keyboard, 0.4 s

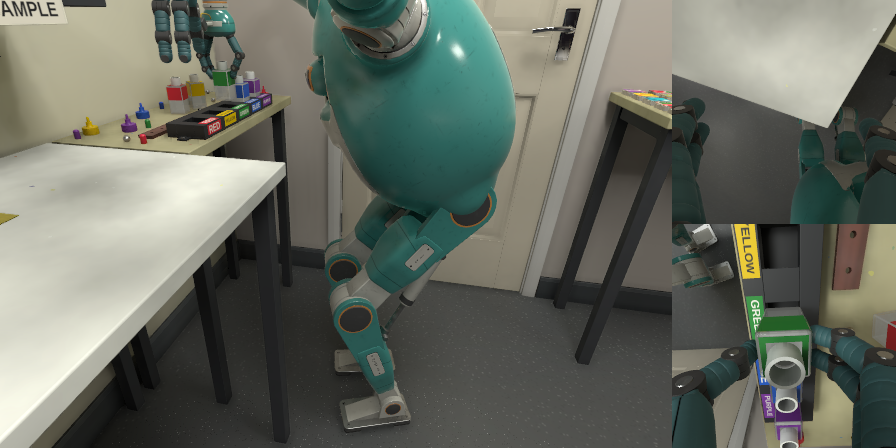R -296 137 1123, 0 100 1, -98 0 21, 38, tips 0 -27 145, 12 27 146, -12 27 147. L -210 41 622, 0 100 0, -10 0 100, 126, tips 0 75 145, 12 -74 147, -12 -74 147. Base. Camera 1056, 0 46 89, 100 -1 0

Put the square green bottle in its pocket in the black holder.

R> a1 f6 x15
